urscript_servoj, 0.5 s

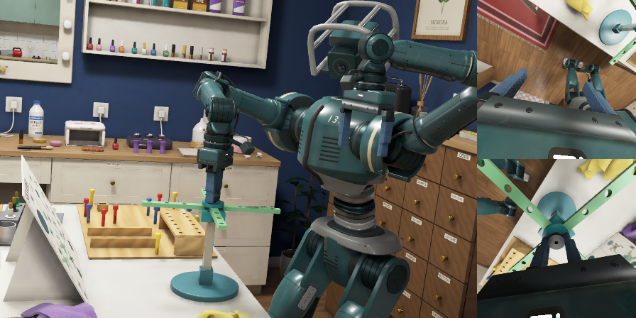R joints 107 2 -103 73 -70 83 120, 476 52 238, 0 0 -100, 79 61 0, 29. L joints 13 128 13 114 -45 96 -153, 297 349 418, 0 0 -100, 0 -100 0, 110. Torso joints 411. Base. Camera 1265 1336 603, -54 -82 -17, -84 54 10
servoj([1.8721, 0.0321, -1.8006, 1.2795, -1.2170, 1.4528, 2.1005]) # right
rq_move(189) # right
servoj([0.2243, 2.2385, 0.2213, 1.9938, -0.7778, 1.6738, -2.6764]) # left
rq_move(0) # left
set_torso([0.411])
set_base([0.000, 0.000, 0.0000])

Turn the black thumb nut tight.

servoj([1.8833, 0.0292, -1.8171, 1.2796, -1.2013, 1.4415, 2.2854]) # right
rq_move(255) # right
